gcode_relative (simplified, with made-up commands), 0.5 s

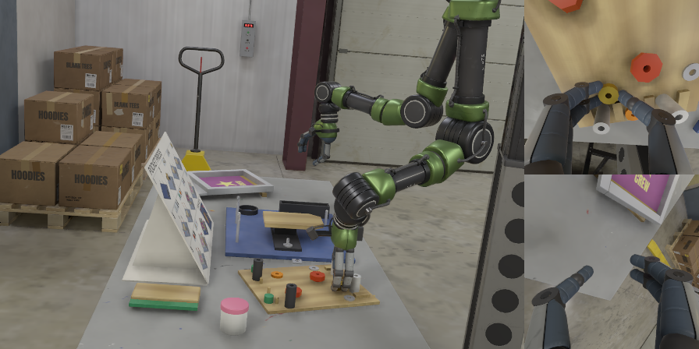R 521 -414 140, 46 -21 -86, 79 -35 51, 52, tips 0 -35 145, 12 34 146, -12 34 147. L 269 359 27, 0 0 -100, 34 -94 0, 19, tips 0 16 145, 12 -20 146, -12 -20 146. Base. Camera 101 1660 587, 26 -93 -24, -95 -29 8

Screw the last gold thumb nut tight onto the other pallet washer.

T1 G91 G1 X0.0 Y0.0 Z0.0 A0.0 B0.0 C0.0 S52.5
T2 G91 G1 X25.0 Y-28.9 Z40.4 A0.1 B0.1 C-4.6 S4.5
